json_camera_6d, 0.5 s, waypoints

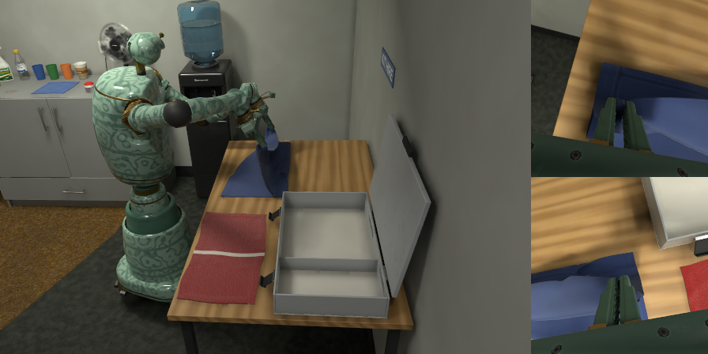R -9 -132 1702, 51 75 41, -8 52 -85, 4. L 29 -248 2093, 51 75 42, -7 52 -85, 11. Base. Camera 997, -5 -86 -52
{"right": {"position": [-0.009, -0.132, 1.702], "rotation": [0.854, -0.402, -0.331, -0.084, 0.521, -0.849], "gripper": 0.004}, "left": {"position": [0.029, -0.248, 2.093], "rotation": [0.857, -0.403, -0.321, -0.074, 0.519, -0.851], "gripper": 0.011}, "base": [0.000, 0.000, 0.000]}

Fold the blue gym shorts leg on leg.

{"right": {"position": [-0.006, -0.130, 1.702], "rotation": [0.856, -0.399, -0.329, -0.084, 0.521, -0.850], "gripper": 0.006}, "left": {"position": [0.031, -0.247, 2.094], "rotation": [0.859, -0.400, -0.319, -0.074, 0.519, -0.851], "gripper": 0.005}, "base": [-0.001, 0.000, 0.000]}
